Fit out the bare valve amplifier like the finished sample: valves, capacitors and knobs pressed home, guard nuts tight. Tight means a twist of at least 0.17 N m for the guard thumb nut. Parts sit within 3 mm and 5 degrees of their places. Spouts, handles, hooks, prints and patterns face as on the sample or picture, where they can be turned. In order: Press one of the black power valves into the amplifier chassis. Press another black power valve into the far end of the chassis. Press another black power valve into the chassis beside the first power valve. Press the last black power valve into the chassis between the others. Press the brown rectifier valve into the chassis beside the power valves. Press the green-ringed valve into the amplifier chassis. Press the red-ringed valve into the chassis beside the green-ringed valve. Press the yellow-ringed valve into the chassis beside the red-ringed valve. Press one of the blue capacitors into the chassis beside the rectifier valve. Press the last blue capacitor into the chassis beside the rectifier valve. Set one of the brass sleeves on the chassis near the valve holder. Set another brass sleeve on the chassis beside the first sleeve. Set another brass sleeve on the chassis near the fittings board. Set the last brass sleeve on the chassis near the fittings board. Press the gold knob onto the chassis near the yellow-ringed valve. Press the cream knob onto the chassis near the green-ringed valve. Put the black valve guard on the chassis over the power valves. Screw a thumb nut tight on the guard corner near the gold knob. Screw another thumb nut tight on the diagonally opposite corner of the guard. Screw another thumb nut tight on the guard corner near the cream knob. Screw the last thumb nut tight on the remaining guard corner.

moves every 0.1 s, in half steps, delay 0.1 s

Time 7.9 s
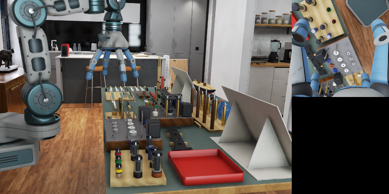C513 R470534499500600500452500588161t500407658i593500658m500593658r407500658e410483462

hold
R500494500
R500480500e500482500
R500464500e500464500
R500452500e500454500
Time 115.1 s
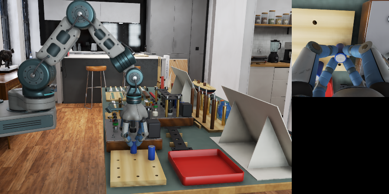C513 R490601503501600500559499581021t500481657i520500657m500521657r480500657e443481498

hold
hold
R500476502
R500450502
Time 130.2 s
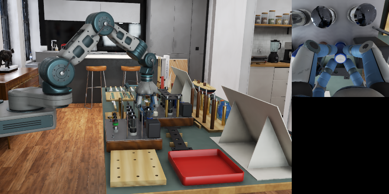C513 R502590572500600500562500578029t500477656i521500657m500524657r476500657e452486537

hold
Ri505500501
hold
R500502502i505500502
Ri505500502
Ri506500502
R500488502
R499462504i506500502
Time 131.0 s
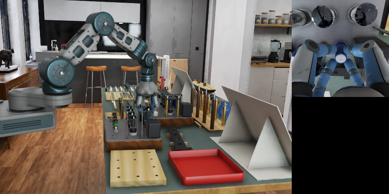C513 R503590571500600500562500578031t500476656i523500656m500526657r475500657e452486537

R493434511
R487416520t500499500i501500500r499500500
R477416538t500498501i499500500m500501501
R464430557500498500500t500498501
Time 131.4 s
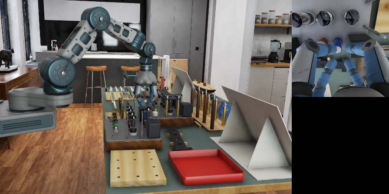C513 R501575575500600500562500578031t500476656i528500658m500526657r475500657e448482535

R452450573t500498501r499500501
R447466582500498502500
R445476585500498502500
R445482585
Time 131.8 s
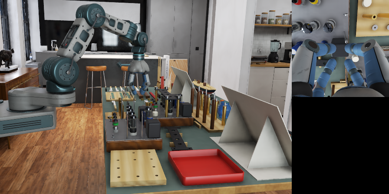C513 R490565590500600500561500579034t500474657i527500658m500527657r473500658e442478541

R445482585500498500500e486506542
R445484585500496500500
R445486585
R444484587
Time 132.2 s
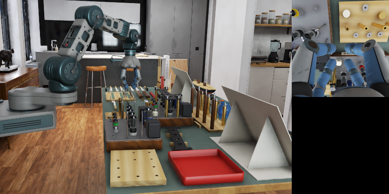C513 R479561608500600499560500580035t500473657i527500658m500527658r473500658e439479550

R445484585502498500500
R445484583
R451486575500498500500
R460490562500498500500
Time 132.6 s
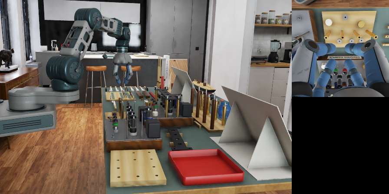C513 R467558627500600500559500581035t500473657i527500658m500527658r473500658e435480562

R474494539
R488496516
hold
hold
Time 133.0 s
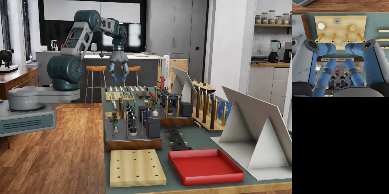C513 R462557634500600500558500581035t500473657i527500658m500527658r473500658e433481568

hold
R506520483t500503499i495500498m500496498r505500498
R513540462t500510496i483500493m500484493r517500493
R519558445t500504498i493500497m500493497r507500497
R522568435t500510496i484500493m500484493r516500493
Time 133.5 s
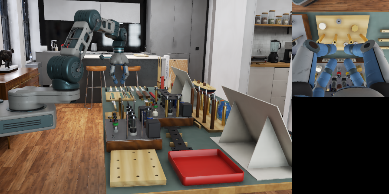C513 R464561630500600500558500581026t500477656i521500656m500522655r479500656e434481566

R522574433t500496503i508500504m500507504r492500504e515508463
R522572433
R518560443
R512544460
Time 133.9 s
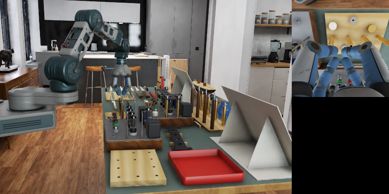C513 R468576616500600500558500581022t500478657i519500656m500519655r481500656e437482558

R505522479
hold
hold
R500500500
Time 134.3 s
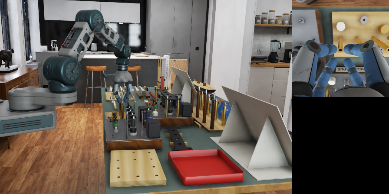C513 R470582611500600500558500581028t500476658i524500658m500523657r476500658e438482556

R500504500
R500524500
R500546502
R501552502
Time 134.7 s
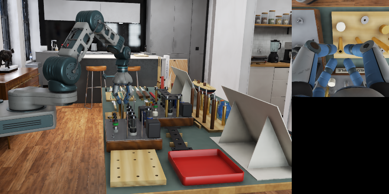C513 R470585611500600500558500581028t500476658i524500658m500524657r476500658e438483556

R502542500
R500522498500498500500
hold
R500500500500500500500
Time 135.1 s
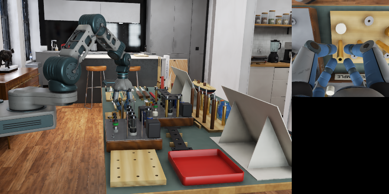C513 R470593611500600500558500582028t500476658i524500658m500524657r476500658e440486560

hold
Rt500505500i495500500m500495500r505500500
hold
Rt500506500i494500500r506500500
Rt500506500i494500500m500495500r506500500
Rt500505500i494500500m500495500r506500500
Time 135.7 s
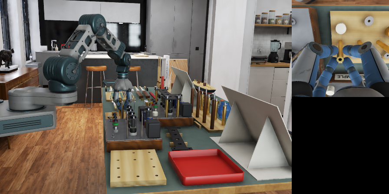C513 R470593611500600500558500582019t500481658i519500658m500519657r481500658e440486560

Rt500506500i494500500m500495500r506500500
Rt500501499i498500499m500499499r502500499
Rt500507495i489500493m500489494r511500493
Rt500514492i479500487m500479488r521500487
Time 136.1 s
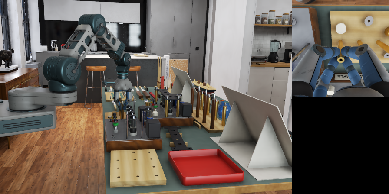C513 R470592611500600500558500582013t500485658i516500658m500517658r485500658e440486560

Rt500518490i473500483m500474484r527500483
Rt500516491m500474484r526500484
hold
Rm500474483r525500484
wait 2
R500480500
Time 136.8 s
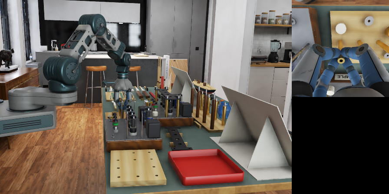C513 R470593611500600500558500582009t500488656i514500657m500516657r486500657e440486560

R500456500
R498432500
R500414500
R501400496
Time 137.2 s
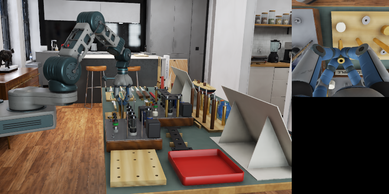C513 R470584611500600500558500582009t500488656i514500657m500516657r486500657e438483557

R502394490
R508396475500498502500
R515406456500496502500
R525426430498496500500
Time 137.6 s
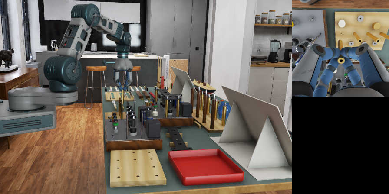C513 R470563609500600500557500582009t500488656i514500657m500516657r486500657e435476549

R529446412498494500500e490486432
R532468401500492500500
R533484395500492502500
R535492395498494501500t500514492i475501484r525501484
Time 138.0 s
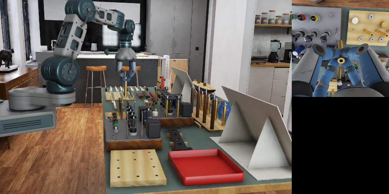C513 R476550591500600500554500584009t500488656i514500657m500516657r486500657e432472535

R535494397498494500500i475501484r525501484
R533494395500494500500i475501484r525501484
R534494393500492500500i475501484m500473483r525501484
R535494395498492500500i475502484r525502484
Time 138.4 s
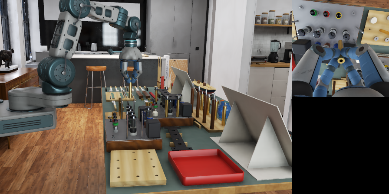C513 R483549569500600500550500587009t500488656i514500657m500515657r486500657e430470522

R535494395498494500500i475502484m500474483r525502484
R533494395500494500500i475502484r525502484
R534496393500494500500i475502484r525502484
R535498395498492500500i475502484m500473483r525502484
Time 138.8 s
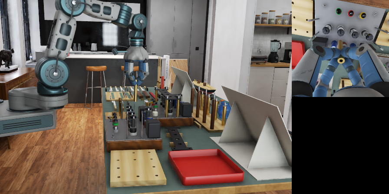C513 R491548546500600500545500589009t500488656i514500657m500515657r486500657e428470513

R534502403498492500500i475502484r525502484
R524510424i475502484r525502484e509510471
R516516448500498500500i475502484m500474483r525502484
R508512475i475502484r525502484
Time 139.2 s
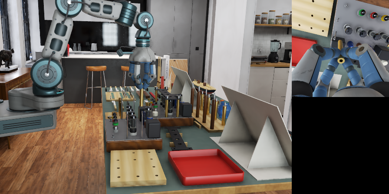C513 R497548526500600500540500592009t500488656i514500657m500515657r486500657e429471506

R504504493i475502484r525502484
Ri475502484m500473483r525502484
Ri475502484r525502484
R500502502i475502484r525502484
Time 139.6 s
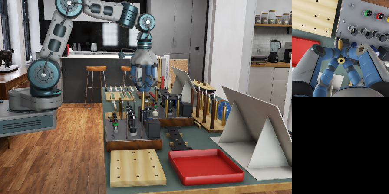C513 R498550523499600500540500592009t500488656i514500657m500515657r486500657e430471504

R500508502i475502484r525502484
R500512502i475502484r525502484
R500514500i475502484r525502484
R500512500i475502484r525502484
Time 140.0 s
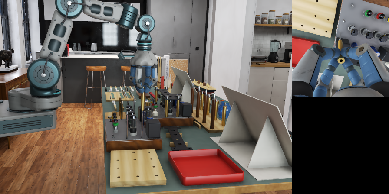C513 R498551523500600500540500592009t500488656i514500657m500515657r486500657e430472504

R500508500i475503484r525503484
R500506500i475503484r525503484
R498504500i475503484r525503484
Ri475503484r525503484
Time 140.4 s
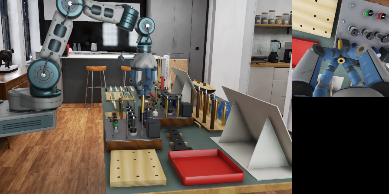C513 R498554523500600500540500592009t500488656i514500657m500515657r486500657e431472505

R500500500i475503484r525503484
Ri474503484r525503484
R500504500i474503484r525503484
R498528500i475503484r525503484
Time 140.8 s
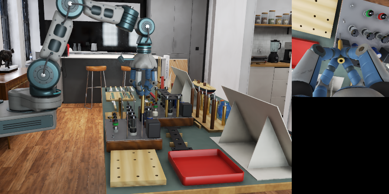C513 R498554523500600500540500592009t500488656i514500657m500515657r486500657e431472504

R499556498i475503484r525503484
R499576498498500500500i475503484r525503484
R499584498i475503484r525503484
R498584500i475503484r525503484
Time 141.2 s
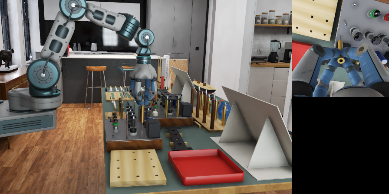C513 R498567522500600499540501592009t500488656i514500657m500515657r486500657e433473505

R500578500500500498500t500513493i475503484r525503484
R500560500i475503484r525503484
R500538500i474503484m500473482r525503484
R500516500i474503484r525503484
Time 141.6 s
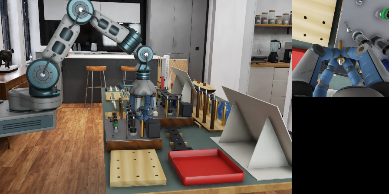C513 R498581522500600499540501592009t500487657i514500657m500515657r486500657e439476507

R500504500i474503484m500472482r525503484
Ri475503484m500473483r525503484
Ri475503484r525503484
Rt500510494i480503488m500479487r519503488
Rt500503499i493501497m500493497r507501497
Rt500499500i501500500m500501500r499500500
Rt500497500i503500500m500503500r497500500
Rt500495500i505500500m500505500r495500500
Rt500493500i506500500m500506500r494500500
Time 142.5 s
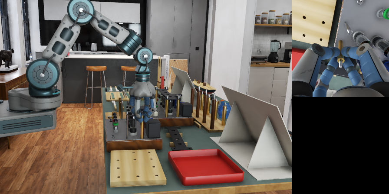C513 R498582522501600499540500592013t500485657i516500657m500517657r484500657e440477507

Rm500504500
Rm500501500
Ri501500500r499500500
hold
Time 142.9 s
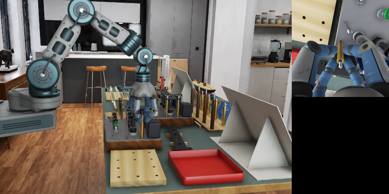C513 R498583522500600499540501592025t500478657i522500657m500522657r479500657e440477507

hold
R500472500t500498500i502500500m500502500r497500500
R499442504
R493424521i502500500r498500500
R485426544500502500500
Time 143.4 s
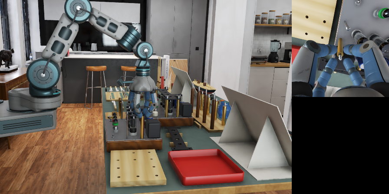C513 R498575523501600499540500592028t500477657i523500657m500523657r476500657e437475506

R480442573500504500500
R474464592500506502500
R469486602500506502500
R469498606500506500500e501502537
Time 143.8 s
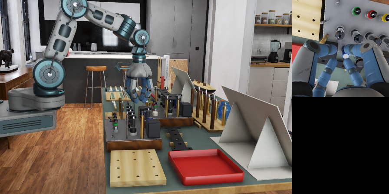C513 R493564539501600499543501590028t500476657i524500657m500524657r476500657e432472511

R469502606500506500500
R467504603502506500500
R469506606502506500500
R469506606500506500500
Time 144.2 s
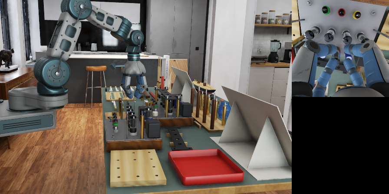C513 R486565561501600499547500588028t500476657i524500657m500524657r476500657e433472520

R469504606500506500500
R469506606502506500500
R469504606502506500500
R469504604500506500500
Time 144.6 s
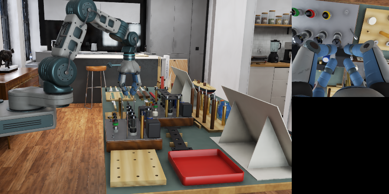C513 R480566584500600499551501586028t500476657i524500657m500524657r476500657e434474533

R469504606500506500500
R469506606502506500500
R469510604502506500500e506526569
R470520600
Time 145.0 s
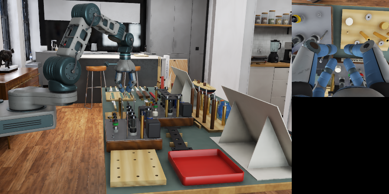C513 R473567606500600499555501583028t500476657i524500657m500524657r476500657e436477548

R472538592500504500500
R477552581500504500500
R485560554502504499500
R494556525
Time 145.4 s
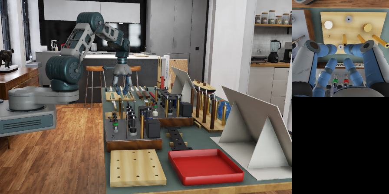C513 R468575625500600498558502582028t500476657i524500657m500524657r476500657e437484564

R499534506
R500512500
hold
hold
